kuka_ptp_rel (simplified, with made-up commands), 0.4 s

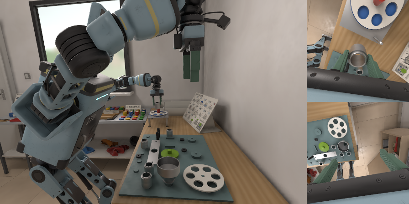R joints 155 34 -103 53 110 -115 20, 569 -348 494, 0 0 -100, 0 -100 0, 110. L joints 144 79 -113 104 -84 92 -57, 445 476 227, 0 0 -100, 99 16 0, 46. Torso joints 400. Base. Camera 486 -794 517, -6 98 -21, 100 5 -4

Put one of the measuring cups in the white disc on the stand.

R: PTP_REL {A1 0.00, A2 -0.07, A3 0.00, A4 -0.08, A5 0.00, A6 -0.01, A7 -0.02}
L: PTP_REL {A1 -1.97, A2 -3.05, A3 2.42, A4 -17.99, A5 -0.23, A6 2.03, A7 -14.67}
L: GRIP(35.4)
